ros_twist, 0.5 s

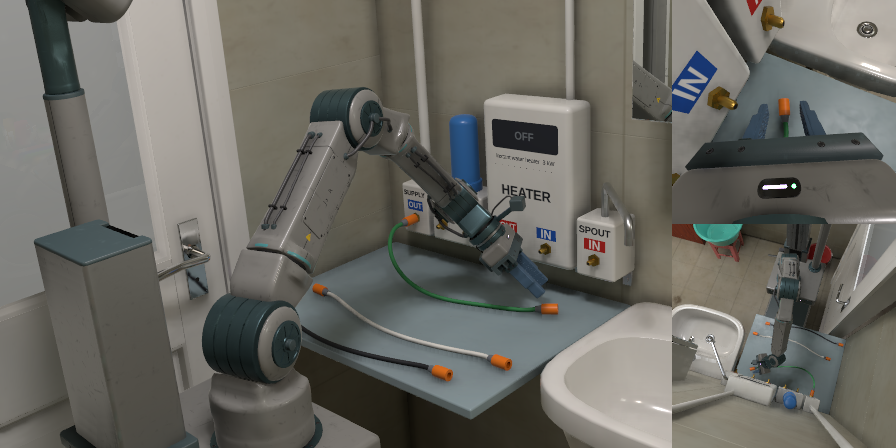R 696 -26 882, 34 -58 -74, -87 -50 -1, 44. Camera -555 -928 1558, 61 72 -33, 74 -67 -10

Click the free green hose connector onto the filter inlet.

twist: {linear: {x: 0.002, y: -0.004, z: -0.011}, angular: {x: 0.00, y: 0.00, z: 0.00}}
gripper: {position: 0.044}
